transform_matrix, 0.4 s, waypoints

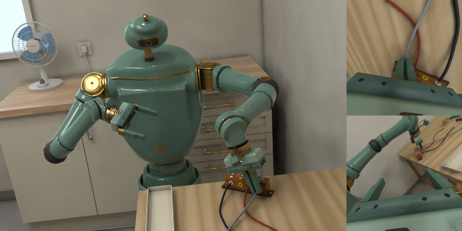R 411 2 175, 25 93 -27, 87 -34 -36, 110. L 663 343 36, 15 30 -94, -43 -84 -33, 5. Camera 1763 228 708, -93 -9 -35, -6 99 -11
right matrix: 0.424 0.869 0.254 0.411 0.140 -0.340 0.930 0.002 0.895 -0.359 -0.266 0.175; gripper: 0.110
left matrix: 0.892 -0.427 0.147 0.663 -0.452 -0.842 0.296 0.343 -0.003 -0.330 -0.944 0.036; gripper: 0.005

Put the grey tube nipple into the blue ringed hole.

right matrix: 0.424 0.869 0.256 0.411 0.139 -0.342 0.929 0.002 0.895 -0.358 -0.266 0.175
left matrix: 0.892 -0.428 0.144 0.662 -0.452 -0.841 0.299 0.345 -0.007 -0.332 -0.943 0.034; gripper: 0.000
